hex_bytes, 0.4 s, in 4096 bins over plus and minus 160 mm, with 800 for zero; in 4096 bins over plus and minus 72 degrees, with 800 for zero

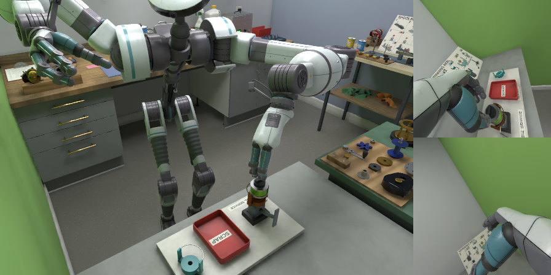R -263 217 624, 89 38 -26, -20 -19 -96, 119, tips 21 -14 152, 30 130 154, 6 130 155. L 156 517 649, 1 100 0, 39 -1 92, 41, tips 22 -28 153, 34 -89 154, 9 -89 154. Base. Camera 735, 0 54 84, 100 0 0

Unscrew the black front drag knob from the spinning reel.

80080080080080080000080080080080080080080080080080380C84A7FF804B8DA8A8028108008008137FF80080D7FF800800800
